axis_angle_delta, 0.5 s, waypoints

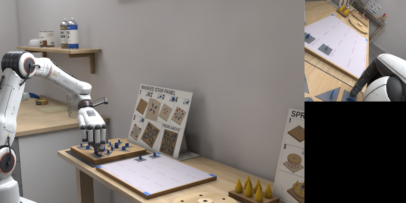R 539 -26 45, -5 -6 -100, -44 -90 8, 6, tips 22 45 176, 23 84 178, 9 62 100, -14 57 89, -31 56 80. Base. Camera -714 -1311 563, 78 61 -17, 61 -79 -3

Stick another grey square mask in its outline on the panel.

position: 0.7 -1.5 3.2; rotation: -0.03 -0.01 1.00 18.7; gripper: 0.4; thumb: 0.0 0.2 0.1; index: 0.0 0.0 0.0; middle: -0.1 0.0 0.5; ring: 0.0 -0.1 0.4; little: 0.0 0.0 0.4
base: 0.0 0.0 0.0
